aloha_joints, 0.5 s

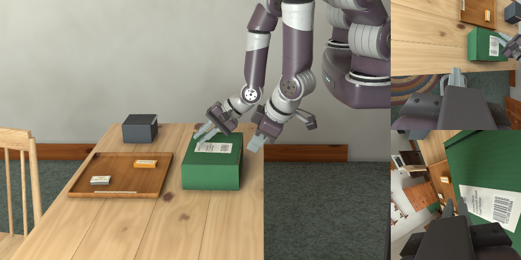R joints -30 48 45 78 38 -41 83, 528 -19 902, 74 -3 -67, -67 3 -74, 14. L joints 41 39 9 134 101 34 -150, 361 288 1003, 43 -36 -83, -20 -93 30, 0. Torso joints 827. Base. Camera 373 1487 1520, 10 -93 -36, -99 -9 -5
[0.720, 0.677, 0.149, 2.335, 1.762, 0.600, -2.616, 0.00, -0.530, 0.843, 0.793, 1.362, 0.655, -0.722, 1.456, 0.15, 0.827, 0.000, 0.000, 0.000]

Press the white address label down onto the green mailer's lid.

[0.719, 0.679, 0.147, 2.333, 1.759, 0.600, -2.611, 0.00, -0.527, 0.901, 0.784, 1.313, 0.654, -0.717, 1.454, 0.15, 0.827, 0.000, 0.000, 0.000]
